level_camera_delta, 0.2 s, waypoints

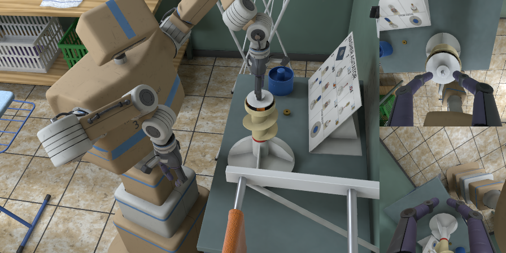R -169 979 733, 0 100 0, -70 0 71, 14, tips 0 -15 146, 0 15 147. L 107 946 1037, 0 100 1, -23 1 -97, 40, tips 0 29 146, 0 -28 146. Base. Camera 1325, -9 72 69, 99 13 0

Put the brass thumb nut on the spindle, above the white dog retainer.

R499500500t500500500i500500500 L521482512500478500501t500500500i500499500 B500500500
